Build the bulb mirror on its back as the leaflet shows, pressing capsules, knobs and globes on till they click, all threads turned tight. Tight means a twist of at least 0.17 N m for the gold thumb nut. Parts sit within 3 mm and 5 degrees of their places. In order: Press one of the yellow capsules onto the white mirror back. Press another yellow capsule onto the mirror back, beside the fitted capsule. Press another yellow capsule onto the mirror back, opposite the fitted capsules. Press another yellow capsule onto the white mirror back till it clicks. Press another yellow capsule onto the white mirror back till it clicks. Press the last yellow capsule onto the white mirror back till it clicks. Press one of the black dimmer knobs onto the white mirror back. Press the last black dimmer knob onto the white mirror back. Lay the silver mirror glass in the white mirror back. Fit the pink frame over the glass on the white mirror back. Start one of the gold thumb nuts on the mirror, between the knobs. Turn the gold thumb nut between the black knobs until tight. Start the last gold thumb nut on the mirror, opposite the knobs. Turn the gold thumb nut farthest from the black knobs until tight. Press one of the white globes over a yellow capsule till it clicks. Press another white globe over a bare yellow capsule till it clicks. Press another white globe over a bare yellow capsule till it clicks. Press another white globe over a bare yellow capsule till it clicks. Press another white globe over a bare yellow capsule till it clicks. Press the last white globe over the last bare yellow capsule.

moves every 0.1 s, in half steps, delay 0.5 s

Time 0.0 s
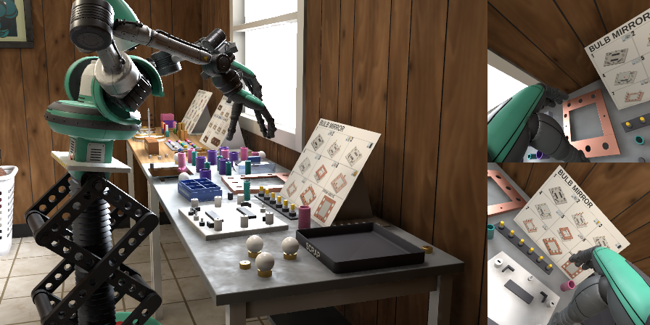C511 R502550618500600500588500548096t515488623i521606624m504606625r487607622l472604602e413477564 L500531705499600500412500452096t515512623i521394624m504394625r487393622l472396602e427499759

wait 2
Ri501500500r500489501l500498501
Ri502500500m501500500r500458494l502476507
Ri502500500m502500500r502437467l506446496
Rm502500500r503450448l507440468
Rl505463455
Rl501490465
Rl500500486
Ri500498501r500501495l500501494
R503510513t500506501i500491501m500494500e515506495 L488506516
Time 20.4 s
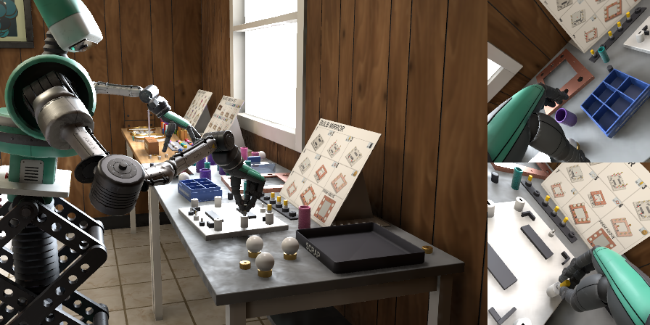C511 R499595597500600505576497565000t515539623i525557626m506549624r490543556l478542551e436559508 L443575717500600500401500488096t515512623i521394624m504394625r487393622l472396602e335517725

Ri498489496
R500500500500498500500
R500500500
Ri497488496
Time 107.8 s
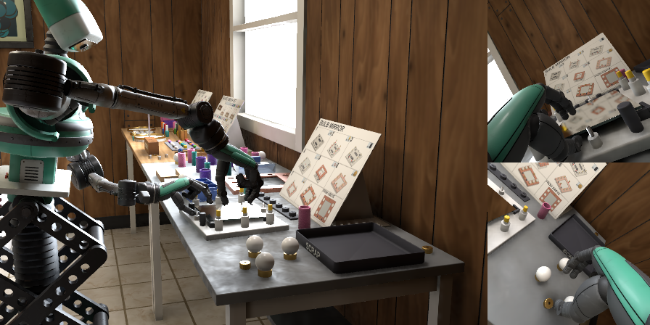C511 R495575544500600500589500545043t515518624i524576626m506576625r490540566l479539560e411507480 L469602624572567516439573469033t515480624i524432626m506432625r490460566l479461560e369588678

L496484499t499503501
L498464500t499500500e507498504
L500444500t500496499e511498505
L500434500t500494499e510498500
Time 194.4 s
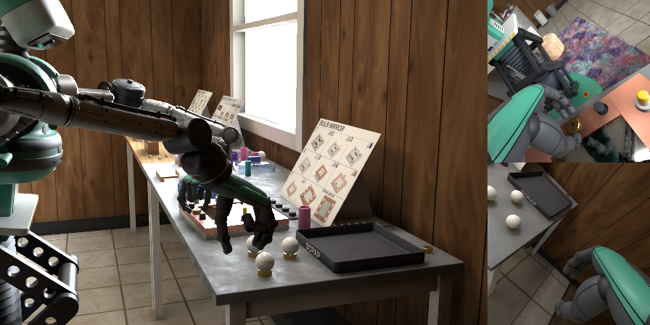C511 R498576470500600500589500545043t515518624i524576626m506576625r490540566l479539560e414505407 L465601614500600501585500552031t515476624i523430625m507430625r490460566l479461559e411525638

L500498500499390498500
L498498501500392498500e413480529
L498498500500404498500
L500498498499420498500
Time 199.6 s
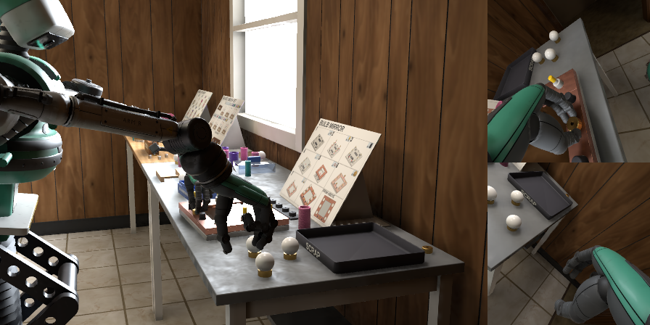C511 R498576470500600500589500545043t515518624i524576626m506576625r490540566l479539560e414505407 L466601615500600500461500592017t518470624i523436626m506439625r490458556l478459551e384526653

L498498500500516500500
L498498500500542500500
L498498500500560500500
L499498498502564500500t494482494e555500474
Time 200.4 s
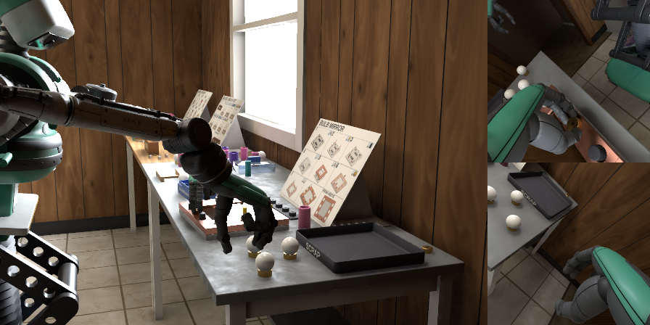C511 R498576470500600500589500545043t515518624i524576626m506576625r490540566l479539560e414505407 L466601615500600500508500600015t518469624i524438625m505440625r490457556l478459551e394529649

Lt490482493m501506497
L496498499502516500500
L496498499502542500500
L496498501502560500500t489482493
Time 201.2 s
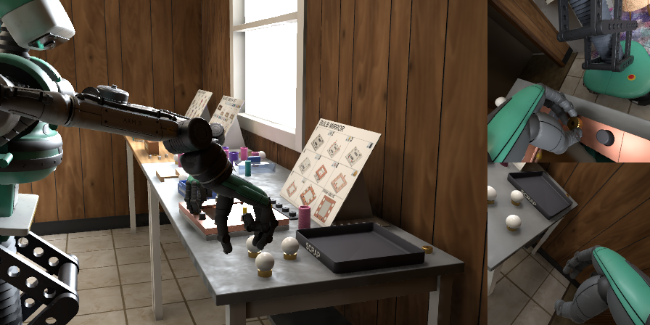C511 R499576470500600500589500545043t515518624i524576626m506576625r490540566l479539560e414505407 L466601614500600500543500590015t520469624i524437625m505441625r490457556l478459551e403529644

Li498510497m499505498
Lt509491498i498512497m500506498
Lt509494498i499510497m500505498r500500501l500500501
Lt508504501i500503498m500497500r500501504l501502502
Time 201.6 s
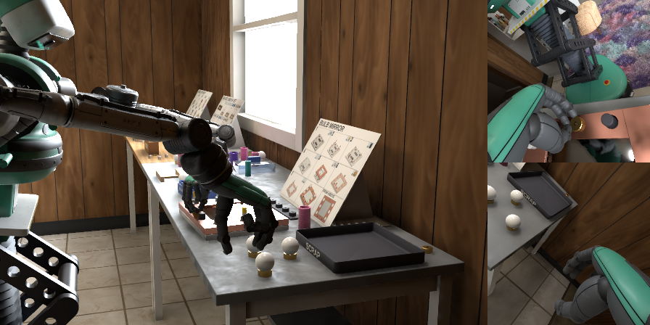C511 R498576469500600500589500545043t515518624i524576626m506576625r490540566l479539560e414505407 L466601613500600499575500566000t507457619i524439625m506445623r490457556l478459551e409528639

Lt507516503i500495499m500488501r500502508l501502505
L498504510t507519504i500492500m500485502r500501506l501502507
Lt508521504i500492500r500501503
Lt508519503i500496500r500500502l500500503
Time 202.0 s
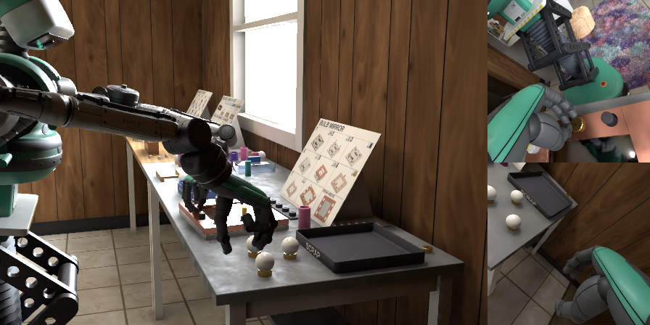C511 R498576469500600500589500545043t515518624i524576626m506576625r490540566l479539560e414505407 L466600613500600499576500565000t507456620i524438626m506446624r490457556l478458551e410528639

Lt504509502r500500502l500500502
Lt500500501
Lt498495500r500500502
Lr500501501
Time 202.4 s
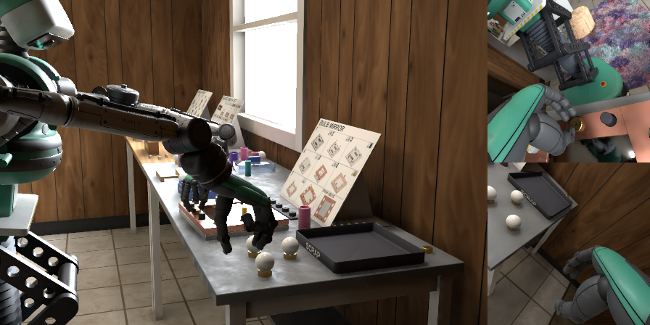C511 R498576470500600500589500545043t515518624i524576626m506576625r490540566l479539560e414505407 L465601614500600500576500565026t513473623i524431625m506431625r490459563l479461558e409528639

L500500500500478500500
L500500500500440500500
L500500502500434500500e460498530
L500498502498464500500
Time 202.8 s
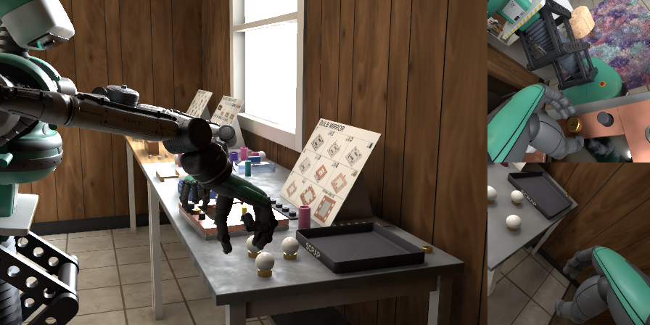C511 R498576470500600500589500545043t515518624i524576626m506576625r490540566l479539560e414505407 L465601614500600500576500565034t516479625i524430625m506430626r490459565l479461560e409528639

L500498500498490500500
hold
hold
L498500501500498500500t500495500i500504500m500506500
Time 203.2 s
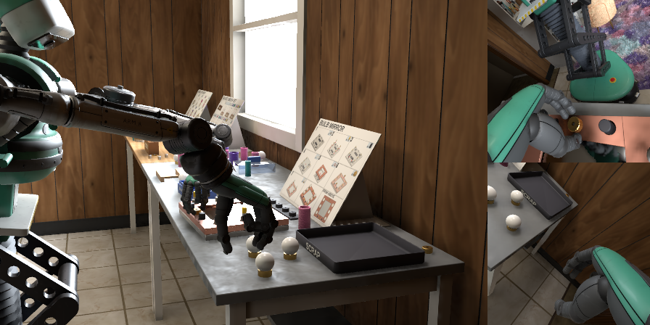C511 R498576470500600500589500545043t515518624i524576626m506576625r490540566l479539560e414505407 L465601615500600501552500586031t515477625i524430625m506430626r490460566l479461560e404529643

L497500503
L497500503t500495500i500504500m500506500
Lt500495500i500504500m500506500
Lt500498500i500504500m500506500
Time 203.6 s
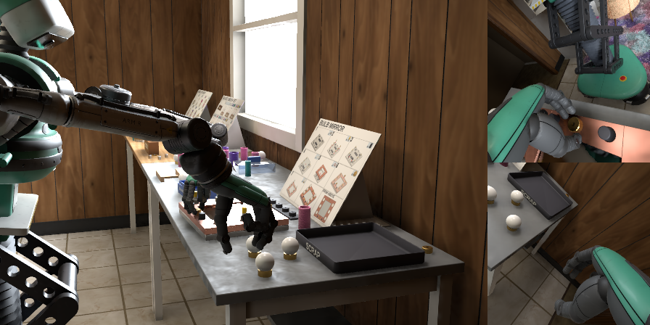C511 R498576470500600500589500545043t515518624i524576626m506576625r490540566l479539560e414505407 L466601614500600500548500588031t515477625i524430625m506430626r490460566l479461560e403528644

Lt500500499i500504500m500501499
L500500500500508500500i500505500
L500500502500520500500t501488497i499503499m500507497r500500499l500500499
L500500500502546500500t502479494i498506497m499512496r500500497l500500497
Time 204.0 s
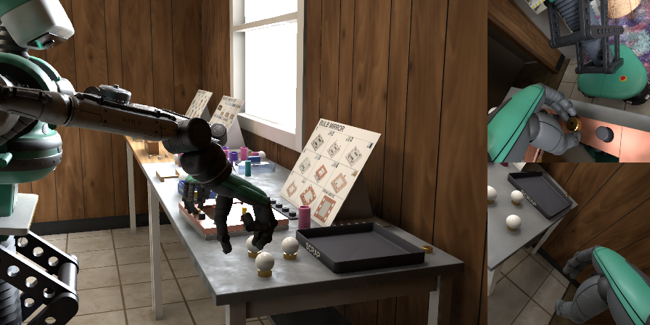C511 R498576470500600500589500545043t515518624i524576626m506576625r490540566l479539560e414505407 L465601615500600500547500588020t515471625i524436625m506437626r490460566l479461560e402528644

L500500500502574499500i498507497l501500497
L498500500500588500500r500500497e548494462
L498500500502584500500t498481494i499509497r500500497l501499497
L498500501502552500500t494479493i499510497m501510496
Lt491477492i499513496m501510495r500500497l500500498
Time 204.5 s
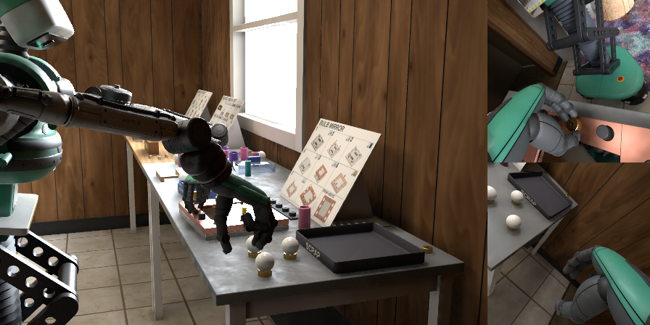C511 R498576470500600500589500545043t515518624i524576626m506576625r490540566l479539560e414505407 L465601615500600500556500583017t515470624i524438625m506438626r490460565l479461559e406529642

L497500505t489476491r500500497l500500498
Lt488476490l500500498
R500500498500502500500t500503500i500497500m500497500 L497500505502502500500t495483495i498510497m500507497
R509502490500510500500t501505500m500498500l500500499 Lt496494499i499503499m500503499r500500501l500500501
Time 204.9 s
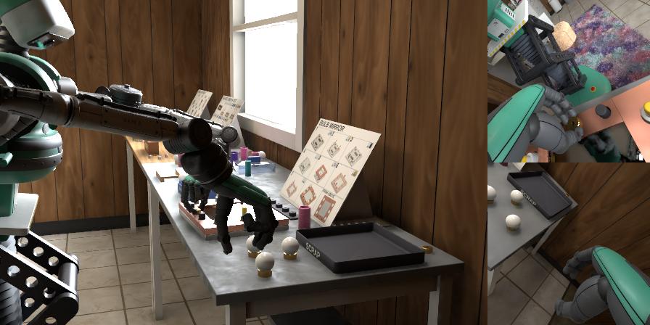C511 R499576470500600500589500545043t515518624i524576626m506576625r490540566l479539560e414505407 L465601614500600500593500537014t524468624i523437625m505442625r490460561l479461555e414528636

R517504479500520500500t500502500 Lt500501500i500499500m500499500
R525504471500530500500t501505499i500496499m500497499 L497500503t500501500
R531506464500536500500t500499500i500499500m500499500 Lt499502500i500498500m500497500
R533508463500538500500t500499500i500501500 L499496504t499502500i500498500m500498500
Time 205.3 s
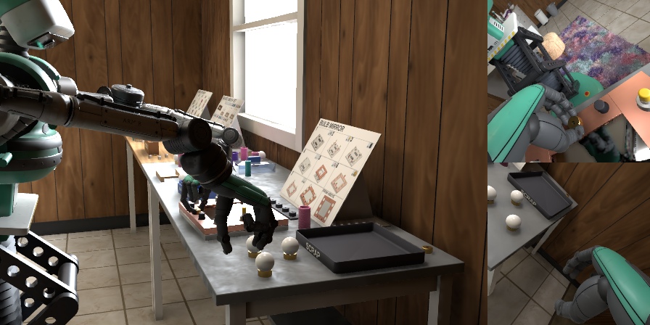C511 R498576470500600500589500545043t515518624i524576626m506576625r490540566l479539560e414505407 L465601614500600499594500535013t524468624i524437625m505442625r491460558l479460553e414528635

R532508460500538500500 L500488502t498506500i500494500m500493500r500500501l500500501
R532508460498538500500i500501500 L500470500t495511500i500489500m501485499r500500503l500500503
R532508460498536500500 L498456500500496500500t493515500i500485500m502480499r499499503
R531508462500536500500 L497464503500486500500t494515500i500485500m501483500r499499503l500500503
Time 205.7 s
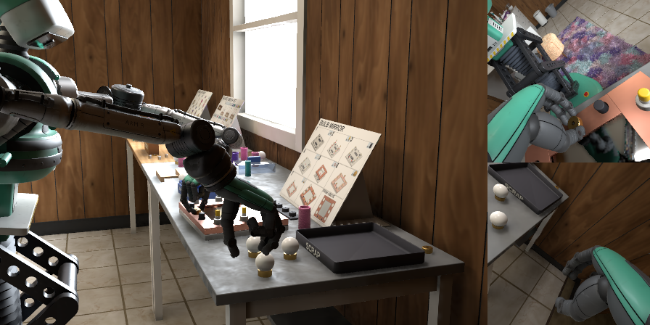C511 R503577464500600500596500529034t515523624i524572625m506572625r490540566l479539559e415507407 L465601615500600500594500533017t525470624i524435625m504440626r491460559l479460554e414528635

R531506462500538500500 L494482509500472500500t496510500i500492500r500499503e484490517
R533508463498538500500 L491492512500464500500m500497500r500500502l500500502e479492520
R533508463498536500500 L493492513498464500500t498502500r500500502
R531508462500536500500 L493492513498462500500
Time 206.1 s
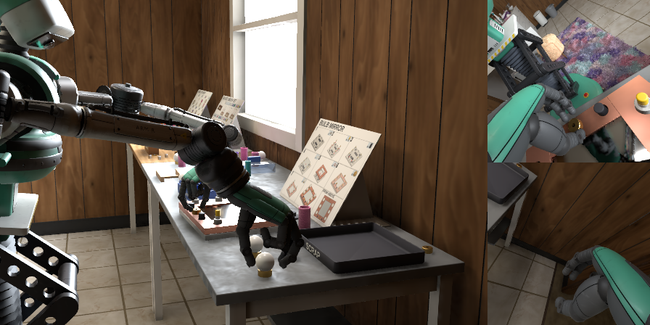C511 R510579456500600500600500501037t515521624i524573625m506573625r490540566l479539559e419511408 L465597615500600500594500534036t521478624i524426625m505428625r491460562l479460556e413526637

R531508462500538500500 L491492514500462502500
R531508462500538502500 L491490514500462500500
R531508462498536501500 L491490512498462500500
R533508463498536500500 L491492512498462500500l501501501
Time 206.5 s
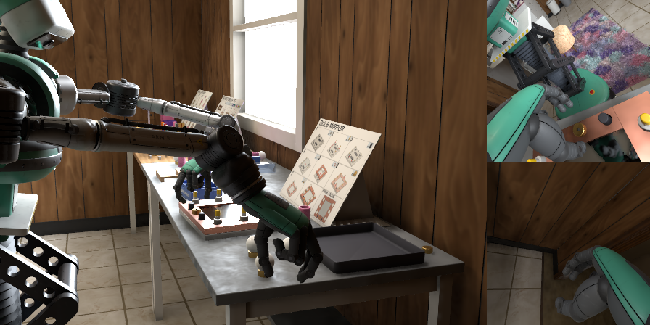C511 R517581448500600500597500474037t515521624i524573625m506573625r490540566l479539559e423518409 L464593617500600501585500553060t516491625i524415625m506415625r490459565l478460559e408524641

R533508463500536500500 L491492512500462500500
R531508462500536500500 L491492514500464500500e464490520
R531510462498538500500 L491490514498464500500
R531510464498538500500 L493490513498462500500
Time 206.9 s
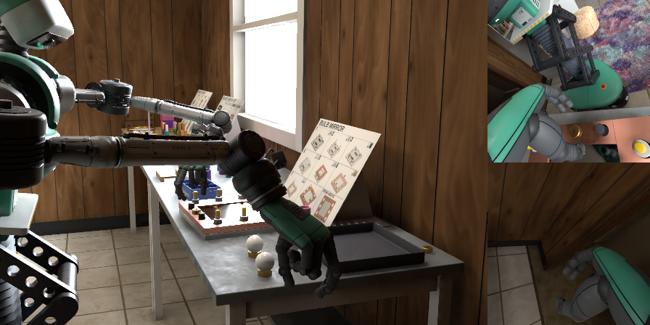C511 R525583439499600501586501448037t515521624i524573625m506573625r490540566l479539559e429526412 L462591620500600501567500574061t515491625i524415625m506416625r490459566l478460559e401524645

R531508466500536500500 L493490513500462500500
R526508469500530502500 L491492514500462500500
R520506476498524501500 L491490514500462500500
R511502488 L491490512500464500500
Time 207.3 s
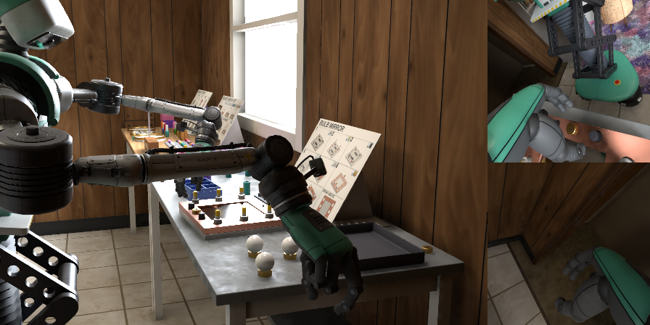C511 R532584431500600501568501427037t515521624i524573625m506573625r490540566l479539559e436534418 L460590623500600500544500590061t515491625i524415625m506416625r490459566l479461560e393523650

L491492512498464500500
L489492512498462500500
L491490512500462500500
L491490514500462500500
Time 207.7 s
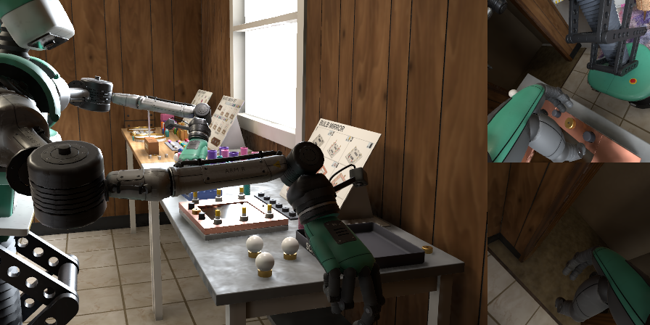C511 R538586424499600501548501412037t515521624i524573625m506573625r490540566l479539559e444539425 L458588625500600500516500599061t515491625i524415625m506416625r490459566l479461560e384522653

L492490515500462500500
L491492514500462500500
L491492512500464500500
L491492512500464500500
